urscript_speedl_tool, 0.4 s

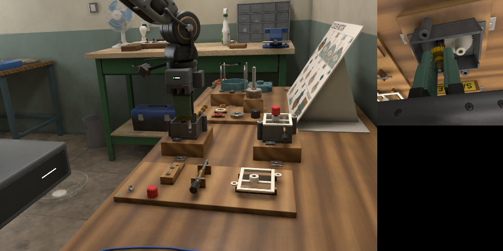R -21 212 764, 0 100 0, 24 0 97, 12. Base. Camera 308, -2 31 95, 100 5 0

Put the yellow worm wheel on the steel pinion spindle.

speedl(in_tool([0.000, 0.001, 0.024, 0.00, 0.00, 0.00]), a=5)
rq_move(255)
set_base([0.000, 0.000, 0.000])
